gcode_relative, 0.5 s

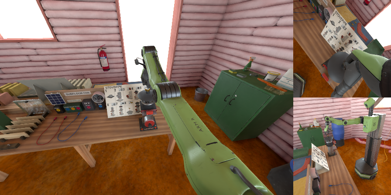R 673 -204 396, -48 -10 -87, 87 11 -49, 39, tips 15 -13 123, 20 42 63, 5 40 64, -12 103 122. Base. Head -18 36. Camera 134 -27 732, 77 -24 -59, -30 -95 0

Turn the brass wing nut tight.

G91 G1 X24.0 Y19.4 Z4.7 A6.3 B4.0 C-59.4 S38.3
